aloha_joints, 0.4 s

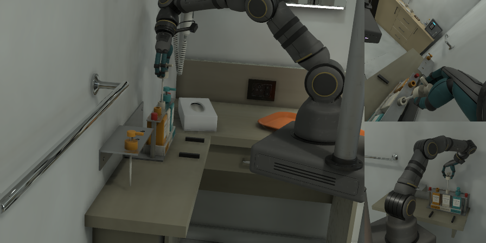R joints -17 37 -23 68 48 94 -116, 501 122 230, 0 0 -100, -32 95 0, 25, tips 13 19 104, 17 57 105, 3 56 105. Torso joints 580. Base. Camera -360 1397 571, 50 -81 -30, -84 -54 5
[-0.300, 0.648, -0.403, 1.179, 0.835, 1.642, -2.023, 0.31, 0.013, 0.019, 0.104, 0.017, 0.057, 0.105, 0.003, 0.056, 0.105, 0.580, 0.000, 0.000, 0.000]

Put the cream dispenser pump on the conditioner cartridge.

[-0.272, 0.799, -0.342, 1.129, 0.770, 1.661, -2.254, 0.13, 0.014, 0.035, 0.100, 0.017, 0.047, 0.102, 0.004, 0.049, 0.103, 0.580, 0.000, 0.000, 0.000]
